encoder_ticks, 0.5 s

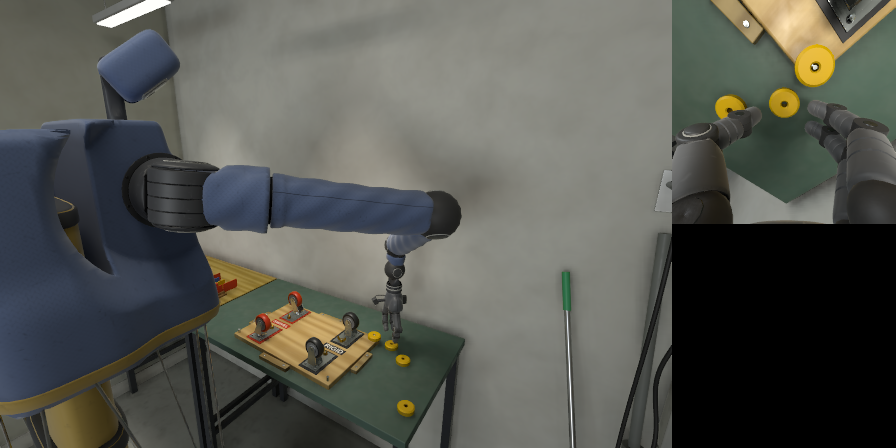R joints 82 39 -113 84 -62 -4 91, 802 -311 72, -1 -1 -100, 71 70 -1, 60, tips 0 -41 176, 15 41 178, -15 41 178. Torso joints 928. Base. Camera -248 -880 826, 75 61 -26, 63 -78 -1
2986,2489,761,3008,1340,2007,3087,60,0,-41,176,15,41,178,-15,41,178,928,0,0,2048

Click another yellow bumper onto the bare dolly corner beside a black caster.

2946,2478,761,2975,1374,1991,3067,50,0,-37,176,15,37,178,-15,37,178,928,0,0,2048
